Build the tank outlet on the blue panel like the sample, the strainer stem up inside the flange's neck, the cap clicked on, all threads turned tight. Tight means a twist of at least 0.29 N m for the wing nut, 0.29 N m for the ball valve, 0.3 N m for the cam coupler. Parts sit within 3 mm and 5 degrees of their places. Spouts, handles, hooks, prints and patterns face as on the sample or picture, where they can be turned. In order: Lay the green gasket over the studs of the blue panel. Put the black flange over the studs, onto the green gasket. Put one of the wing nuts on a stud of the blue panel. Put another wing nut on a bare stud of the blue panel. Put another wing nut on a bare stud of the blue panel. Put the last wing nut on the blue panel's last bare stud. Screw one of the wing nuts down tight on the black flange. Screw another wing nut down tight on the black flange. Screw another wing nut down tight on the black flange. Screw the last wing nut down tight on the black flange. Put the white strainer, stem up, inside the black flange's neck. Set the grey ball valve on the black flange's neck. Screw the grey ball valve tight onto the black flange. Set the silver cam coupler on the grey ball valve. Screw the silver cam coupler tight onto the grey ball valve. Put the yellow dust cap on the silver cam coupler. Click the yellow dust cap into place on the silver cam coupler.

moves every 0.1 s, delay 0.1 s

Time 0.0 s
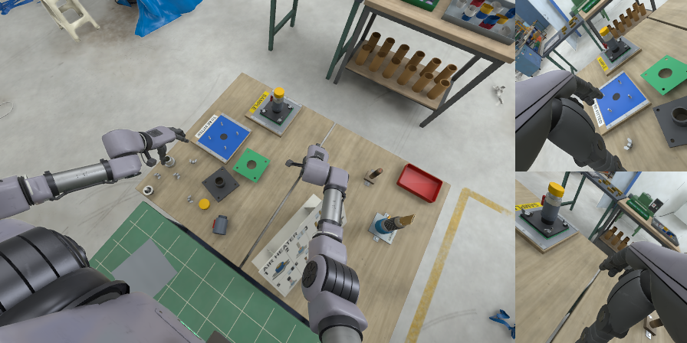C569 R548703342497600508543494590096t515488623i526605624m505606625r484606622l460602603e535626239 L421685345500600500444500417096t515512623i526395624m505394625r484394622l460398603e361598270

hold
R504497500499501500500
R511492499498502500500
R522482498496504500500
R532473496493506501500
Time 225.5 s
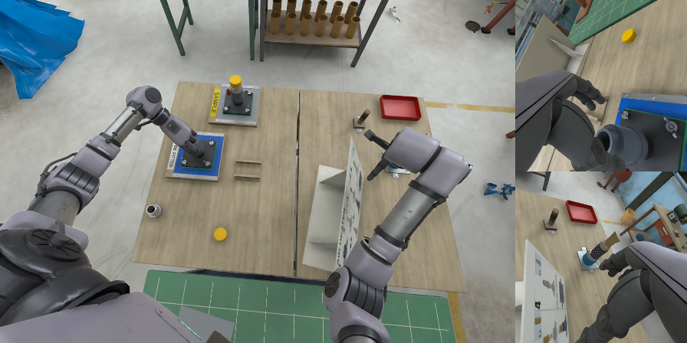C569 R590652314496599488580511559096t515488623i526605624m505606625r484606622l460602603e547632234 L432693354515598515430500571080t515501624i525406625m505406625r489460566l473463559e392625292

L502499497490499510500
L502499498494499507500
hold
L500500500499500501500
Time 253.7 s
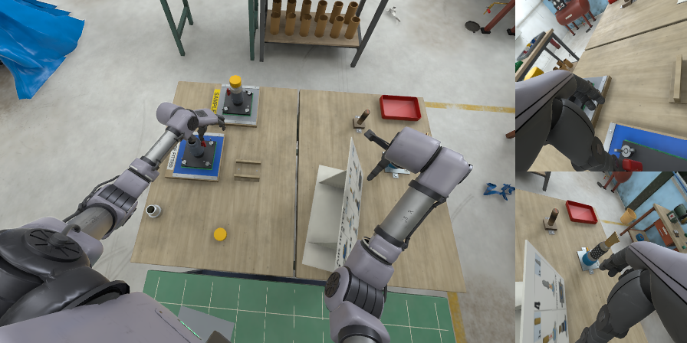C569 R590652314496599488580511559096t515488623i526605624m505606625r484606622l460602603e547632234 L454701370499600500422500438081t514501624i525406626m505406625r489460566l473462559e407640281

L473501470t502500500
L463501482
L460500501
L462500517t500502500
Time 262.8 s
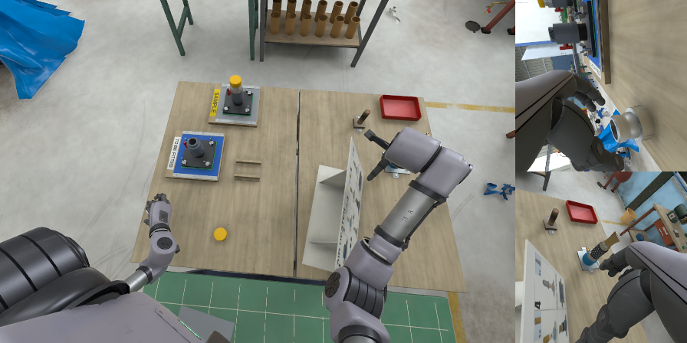C569 R590652314496599488580511559096t515488623i526605624m505606625r484606622l460602603e547632234 L399714296423557528466500406074t515498624i525409626m505409625r489460566l473462559e393633209

hold
L500500500t500499500m500501500
L499504501t500496500i500503500m500504500
L497508501t500495500i500504500m500505500
L495513501t500495500i500504500m500505500
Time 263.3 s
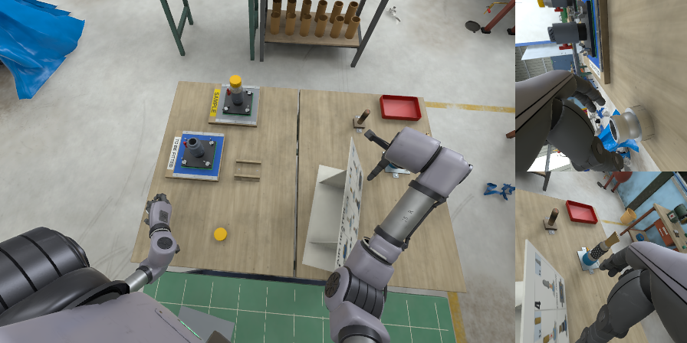C569 R590652314496599488580511559096t515488623i526605624m505606625r484606622l460602603e547632234 L398715296423557528466500406070t515496624i524410626m505411625r489460566l473462559e393633209

L494516502t500495500i500504500m500505500
L494515502t500495500i500504500m500505500
L496512501t500496500i500504500m500505500
L498507501t500496500i500505500m500505500
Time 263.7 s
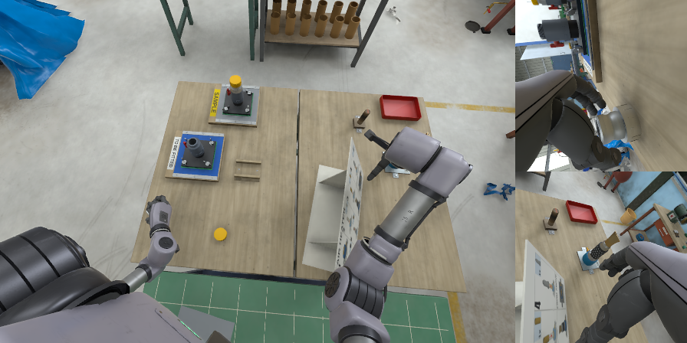C569 R590652314496599488580511559096t515488623i526605624m505606625r484606622l460602603e547632234 L396721297423557528466500406058t515490624i524415626m505417625r489460566l473462559e394635212

Lt500496500i500505500m500505500
Lt500496500i500505500m500505500
Lt500496500i500505500m500505500
Lt500496500i500505500m500505500
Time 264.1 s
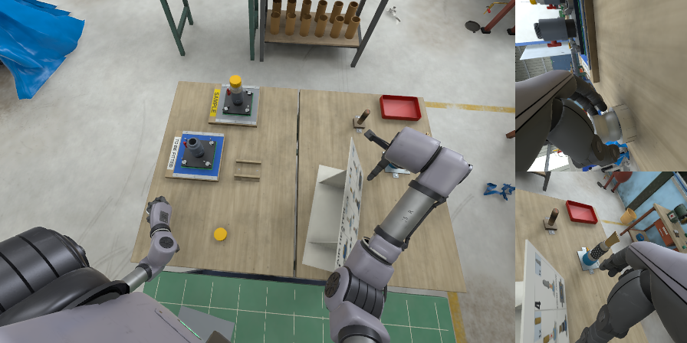C569 R590652314496599488580511559096t515488623i526605624m505606625r484606622l460602603e547632234 L396722297423557528466500406049t515486624i523420626m505423625r489460566l473462559e394636213

Lt500496500i500505500m500505500
Lt500496500i499505500m500505500
Lt500496500i499505500m500505500
Lt500496500i499506500m500501500
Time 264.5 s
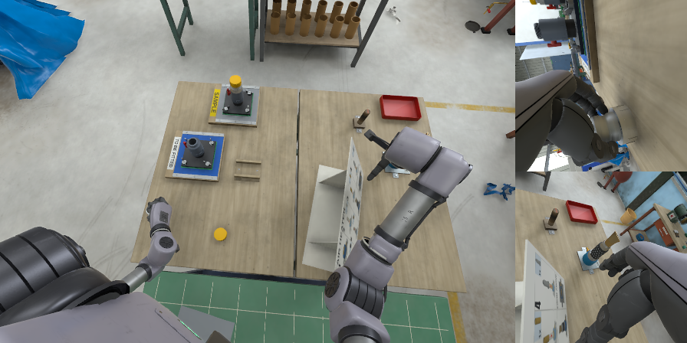C569 R590652314496599488580511559096t515488623i526605624m505606625r484606622l460602603e547632234 L396722297423557528466500406038t515481624i523427626m505429626r489460566l473462559e394636213

Lt500501500i499506500m500499500
Lt501488498i500506499m500506498
Lt502470492i499513496m500515495r500500497l500500498
Lt505455482i498520493m500521491
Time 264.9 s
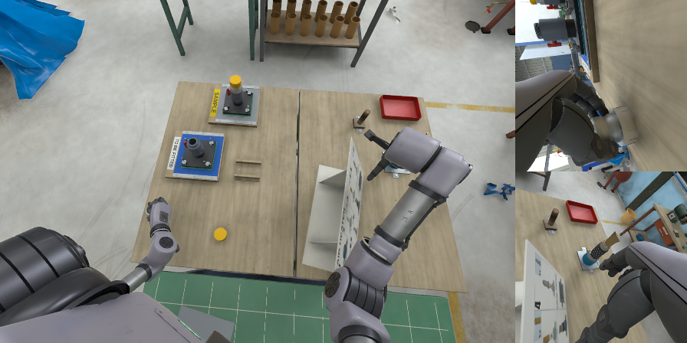C569 R590652314496599488580511559096t515488623i526605624m505606625r484606622l460602603e547632234 L396722297423557528466500406035t515481624i522431626m505430625r489460566l473462559e394636213

Lt505455481i498522492m500521491r500500497l500500497
Lt506454480i498524492m500523490r500500497
Lt506455480l500500498
Lr500500497l500500498
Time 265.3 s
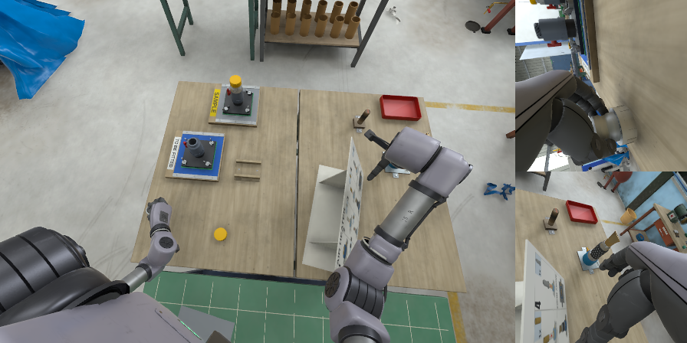C569 R590652314496599488580511559096t515488623i526605624m505606625r484606622l460602603e547632234 L396722297423557528466500406032t514478624i522431625m505431625r489460561l473462556e394636213

L500494500r500499497l500500498
L501486501
L507476511r500499497l500499498
L516470524
L523469535
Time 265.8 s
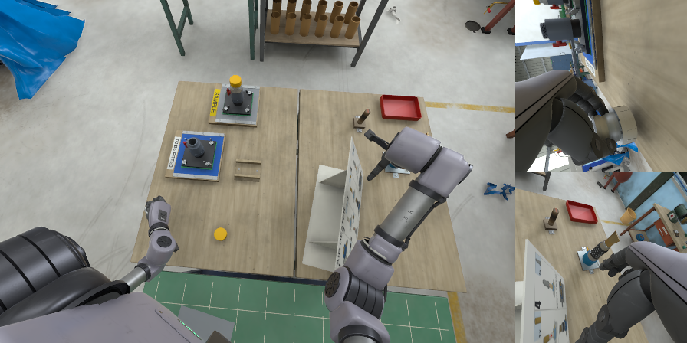C569 R590652314496599488580511559096t515488623i526605624m505606625r484606622l460602603e547632234 L397717298423557528466500406032t514478624i522431625m505431625r488459558l473462554e392634212

L526471540500499501500r500499499l500499498
L527472541
L527472541
L526471542501500500500
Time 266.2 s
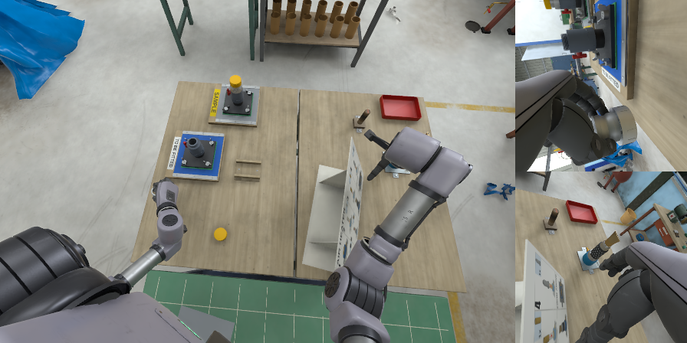C569 R590652314496599488580511559096t515488623i526605624m505606625r484606622l460602603e547632234 L407705313422557527467500406032t514478624i522431626m505431625r488458556l472461552e397639217

L526472541
L526471541
L526472541
L527472543501500500500
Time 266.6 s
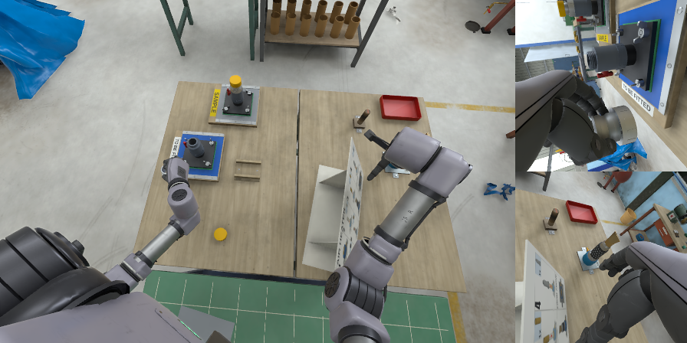C569 R590652314496599488580511559096t515488623i526605624m505606625r484606622l460602603e546632234 L418693330422557527467500406032t514478624i522431626m505431625r488458556l472460551e405646228

L527475542
L527482543
L526491544
L522499538500501500500
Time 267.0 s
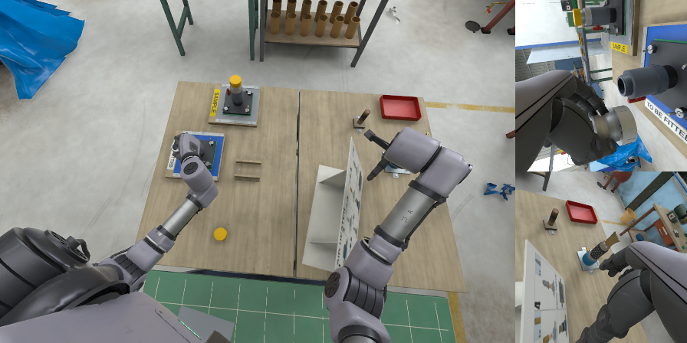C569 R590652314496599488580511559096t515488623i526605624m505606625r484606622l460602603e546632234 L429683348422557528467501406032t514478624i522431626m505431625r488458556l472460551e417651243

L515506525
L507507511
L502503504
L500500501
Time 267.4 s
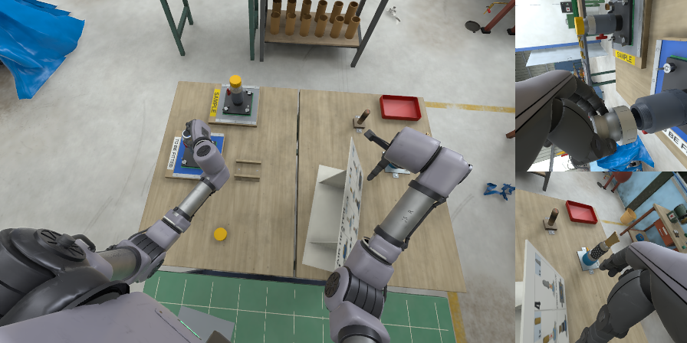C569 R590652314496599488580511559096t515488623i526605624m505606625r484606622l460602603e546632234 L436685359423557528466500406032t514478624i522431626m505431625r488458556l472460551e425652254

Lt508455480r500499500l500499500
hold
L500501500499500498500
L500503500499500496500
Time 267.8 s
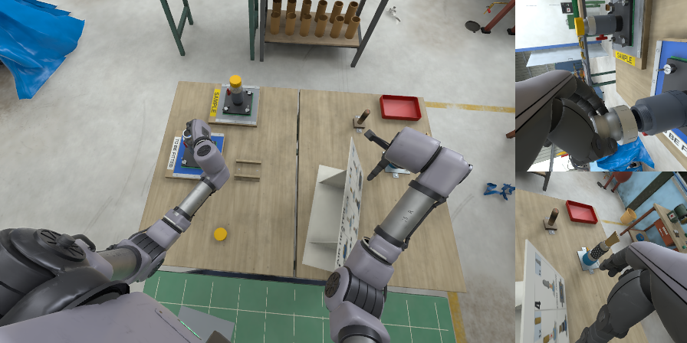C569 R590652314496599488580511559096t515488623i526605624m505606625r484606622l460602603e547632234 L436685360423557528466501406032t516478624i522430626m505431625r488457556l472460551e425652254

L500507500500500495500
L500511500501500496500
L500512500
L500511500500501499500t504455480i498525491m500522491
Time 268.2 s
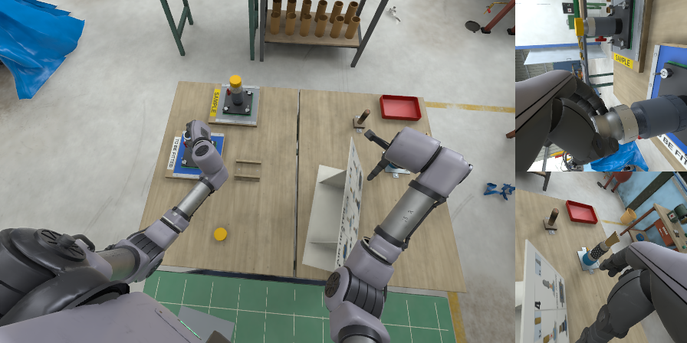C569 R590652314496599488580511559096t515488623i526605624m505606625r484606622l460602603e547632234 L436687360426561528466502406032t517478624i522430626m505432625r488457556l472460551e424652254

L500506499500506500500
L499503498500514500500
L499502497500519500500
L498502497500521499500
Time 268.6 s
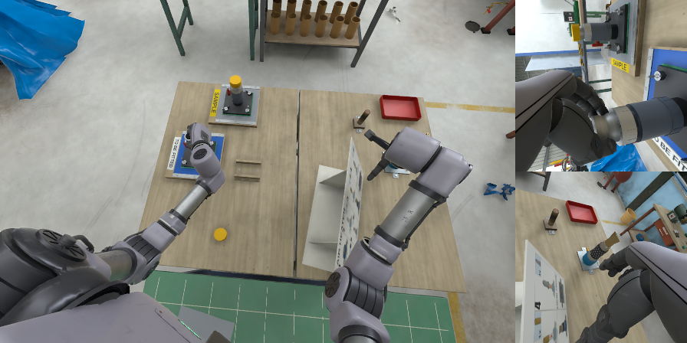C569 R590652314496599488580511559096t515488623i526605624m505606625r484606622l460602603e547632234 L436690360429561534458502409032t514478624i522431625m505431625r488457556l472460551e421652252

L498502497500521499500
L498501497500521500500
L499499498499515500500
L499495499
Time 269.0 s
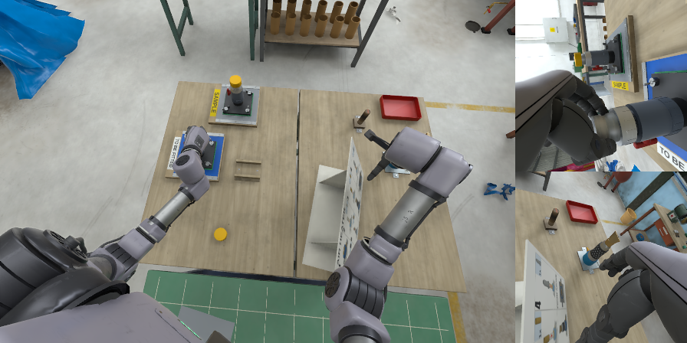C569 R590652314496599488580511559096t515488623i526605624m505606625r484606622l460602603e547632234 L436690360440561551436503423032t514478624i522431625m505431625r488457556l472460551e408649247

L500494500
hold
hold
Lt504469490i499517495m500516494
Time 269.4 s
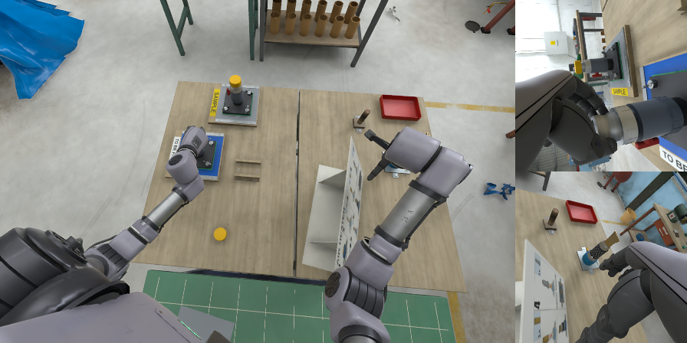C569 R590652314496599488580511559096t515488623i526605624m505606625r484606622l460602603e547632234 L435690359445562556430502429032t515478624i523430626m505431626r488457556l472460551e405648247

Lt501492499i500504499m500504499
Lt500501500i500499500m500499500
hold
Lt499500500
Lt499500500i500499500m500500499
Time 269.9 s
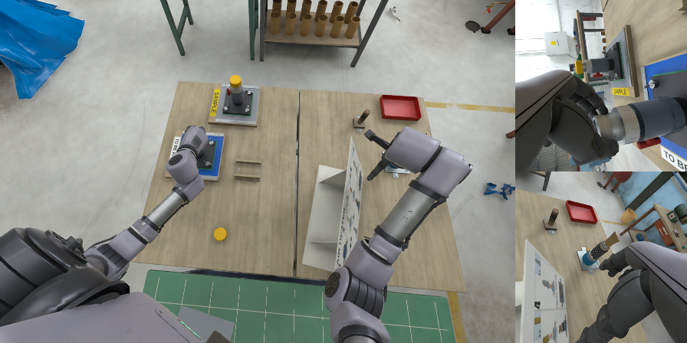C569 R590652314496599488580511559096t515488623i526605624m505606625r484606622l460602603e547632234 L435689359445562556430502429037t516480625i523428626m505429626r488457556l472460551e405648247

Lt499503500i500497500m500497500
Lt499506499i501493499m500493499r500502504l500501503
Lt499507499i501491499m500490499r500503506l500501504
Lt500507500i501490500m500490500r500503507l500501504
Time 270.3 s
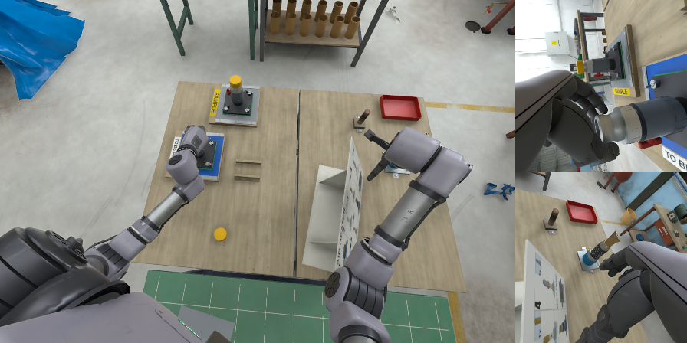C569 R590652314496599488580511559096t515488623i526605624m505606625r484606622l460602603e547632234 L436688359445562556430502429046t515485624i523424625m505424625r488458558l472460553e405648247

Lt500507500i501491500m500491500r500501505l500501504
Lm500495500r500500504l500501504
Lt500502500i500499500m500498500l500501503
Lr500500502l500501502
